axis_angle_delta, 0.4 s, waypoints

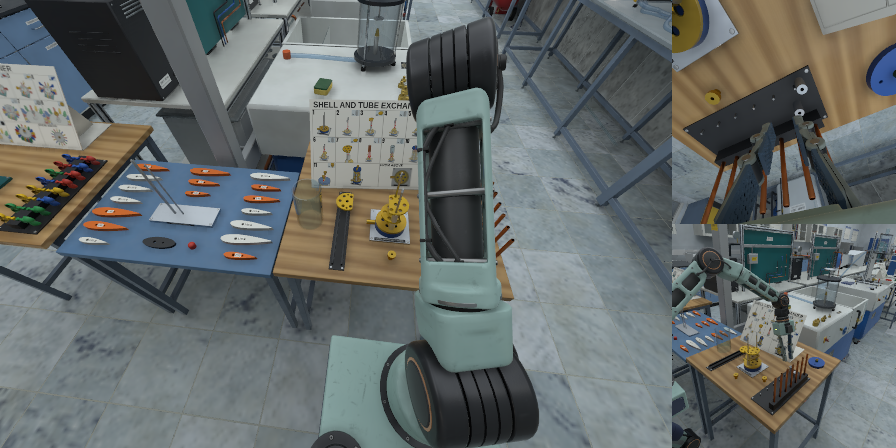R 584 -157 130, -8 -32 -95, 98 -20 -1, 29. Base. Camera -8 143 704, 58 7 -81, 12 -99 0

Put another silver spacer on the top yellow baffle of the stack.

position: 1.8 -4.0 -3.7; rotation: -0.09 -0.04 1.00 11.9
